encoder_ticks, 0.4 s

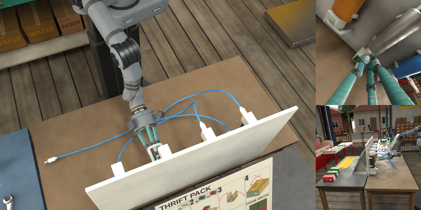R joints 84 -87 98 87 42 -97 120, 652 -189 86, 95 -16 -25, 25 -4 97, 21. Torso joints 914. Base. Camera 987 -415 1201, -42 28 -86, 53 85 1
3008,1053,3167,3034,2526,948,3417,21,914,0,0,2048

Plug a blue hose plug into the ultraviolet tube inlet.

2982,1087,3178,3000,2509,973,3397,0,914,0,0,2048
